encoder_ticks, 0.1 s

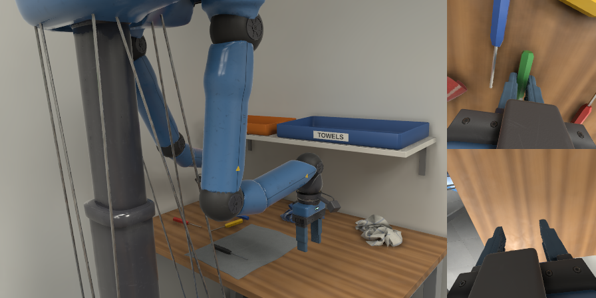R joints 3 -17 115 0 -98 -93, 330 -230 122, 0 0 -100, 100 0 0, 59. L joints 17 22 50 0 -73 -104, 527 348 23, 0 0 -100, -100 -4 0, 18. Torso joints 792. Camera -565 -805 623, 69 69 -20, 70 -71 -5
2087,1856,3354,2050,935,987,59,2236,2303,2622,2047,1221,860,18,792

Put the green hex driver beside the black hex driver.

2087,1856,3354,2050,935,986,59,2232,2276,2702,2047,1168,864,0,792
